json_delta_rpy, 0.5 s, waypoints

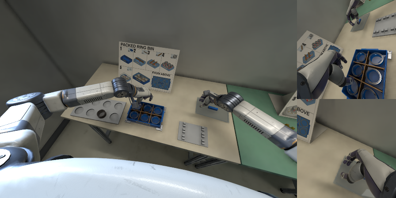R 573 -262 68, 4 25 -97, 98 -18 -1, 29, tips 15 25 125, 23 69 126, 6 69 125, -10 40 66, -21 39 59. L 498 90 104, 6 -4 -100, -64 77 -7, 35, tips 15 -12 124, 15 -81 125, 7 -44 74, -10 -40 66, -21 -40 59. Base. Head 9 54. Camera 123 11 671, 57 9 -81, 16 -99 0

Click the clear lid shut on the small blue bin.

{"right": {"position": {"x": 2.0, "y": -88.2, "z": 1.2}, "rotation": {"roll": 0.0, "pitch": -0.5, "yaw": -0.5}, "thumb": {"thumb_x": 0.1, "thumb_y": 0.0, "thumb_z": 0.0}, "index": {"index_x": 0.0, "index_y": 0.1, "index_z": 0.0}, "middle": {"middle_x": 0.0, "middle_y": 0.1, "middle_z": 0.0}, "ring": {"ring_x": 0.0, "ring_y": -0.3, "ring_z": -0.2}, "little": {"little_x": 0.2, "little_y": -0.1, "little_z": -0.5}}, "left": {"position": {"x": 2.2, "y": 116.1, "z": 14.6}, "rotation": {"roll": 4.0, "pitch": -17.4, "yaw": -0.5}, "grip": 0.41, "thumb": {"thumb_x": 0.0, "thumb_y": 2.7, "thumb_z": 0.0}, "index": {"index_x": 0.0, "index_y": -3.3, "index_z": 0.0}, "middle": {"middle_x": 0.0, "middle_y": -0.1, "middle_z": -0.7}, "little": {"little_x": 0.1, "little_y": 0.0, "little_z": 0.0}}, "base": {"forward": 0.1, "left": 0.1, "turn_left": 0.0}, "head": {"pan": -0.1, "tilt": 0.0}}
